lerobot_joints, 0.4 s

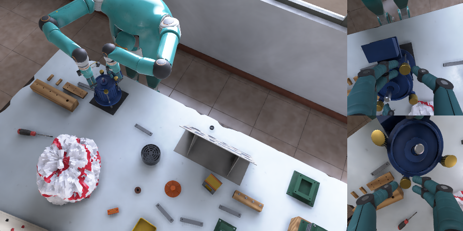R joints 96 43 -68 101 -88 94 -167, 444 -53 210, 0 0 -100, 43 90 0, 29, tips 0 -24 145, 12 23 146, -12 22 146. L joints 107 49 -80 122 -81 81 168, 342 50 207, -1 -1 -100, 28 96 -1, 28, tips 0 23 145, 12 -22 146, -12 -22 146. Torso joints 468. Base. Camera 1022 741 1529, -42 -19 -89, -48 88 4
{"right_j1.pos": 96.2, "right_j2.pos": 43.4, "right_j3.pos": -67.9, "right_j4.pos": 100.6, "right_j5.pos": -87.6, "right_j6.pos": 93.8, "right_j7.pos": -167.1, "right_grip.pos": 23, "right_thumb_x.pos": 0.0, "right_thumb_y.pos": -23.6, "right_thumb_z.pos": 145.0, "right_index_x.pos": 11.5, "right_index_y.pos": 23.0, "right_index_z.pos": 146.2, "right_middle_x.pos": -11.5, "right_middle_y.pos": 22.5, "right_middle_z.pos": 146.2, "left_j1.pos": 106.6, "left_j2.pos": 49.2, "left_j3.pos": -80.2, "left_j4.pos": 121.9, "left_j5.pos": -80.6, "left_j6.pos": 80.7, "left_j7.pos": 168.3, "left_grip.pos": 22, "left_thumb_x.pos": 0.0, "left_thumb_y.pos": 22.9, "left_thumb_z.pos": 145.1, "left_index_x.pos": 11.5, "left_index_y.pos": -22.1, "left_index_z.pos": 146.1, "left_middle_x.pos": -11.5, "left_middle_y.pos": -22.4, "left_middle_z.pos": 146.1, "t1.pos": 467.9, "forward.pos": 0.0, "left.pos": 0.0, "turn_left.pos": 0.0}

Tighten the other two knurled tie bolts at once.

{"right_j1.pos": 95.8, "right_j2.pos": 43.4, "right_j3.pos": -68.1, "right_j4.pos": 100.6, "right_j5.pos": -88.0, "right_j6.pos": 93.5, "right_j7.pos": -167.0, "right_grip.pos": 23, "right_thumb_x.pos": 0.0, "right_thumb_y.pos": -21.8, "right_thumb_z.pos": 145.7, "right_index_x.pos": 11.5, "right_index_y.pos": 20.8, "right_index_z.pos": 147.0, "right_middle_x.pos": -11.5, "right_middle_y.pos": 20.8, "right_middle_z.pos": 146.9, "left_j1.pos": 106.3, "left_j2.pos": 49.2, "left_j3.pos": -80.4, "left_j4.pos": 122.0, "left_j5.pos": -81.0, "left_j6.pos": 80.5, "left_j7.pos": 168.1, "left_grip.pos": 23, "left_thumb_x.pos": 0.0, "left_thumb_y.pos": 22.6, "left_thumb_z.pos": 145.5, "left_index_x.pos": 11.5, "left_index_y.pos": -20.1, "left_index_z.pos": 147.1, "left_middle_x.pos": -11.5, "left_middle_y.pos": -20.4, "left_middle_z.pos": 147.1, "t1.pos": 467.9, "forward.pos": -0.1, "left.pos": -0.1, "turn_left.pos": 0.0}
